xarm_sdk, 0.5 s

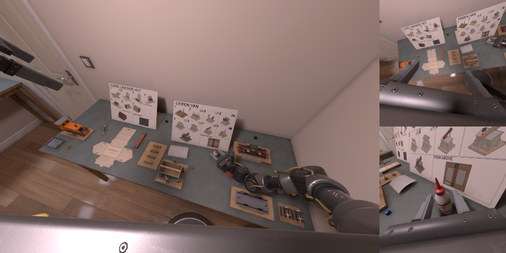R 549 -148 38, 76 56 -34, 59 -80 0, 46. L 404 369 665, 51 -5 -86, -55 -79 -28, 110. Base. Camera 127 3 806, 64 3 -76, 4 -100 0
right.set_servo_cartesian([548.7, -147.8, 37.8, 179.7, -69.9, 36.7])
right.set_gripper_position(356)
left.set_servo_cartesian([404.3, 368.8, 664.6, -162.1, -25.7, -42.8])
left.set_gripper_position(850)
base.move(0.0, 0.0, 0.0)

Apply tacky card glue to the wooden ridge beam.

right.set_servo_cartesian([548.8, -147.8, 37.8, 180.2, -70.0, 36.2])
right.set_gripper_position(286)
left.set_servo_cartesian([404.6, 369.1, 664.4, -162.1, -25.7, -42.8])
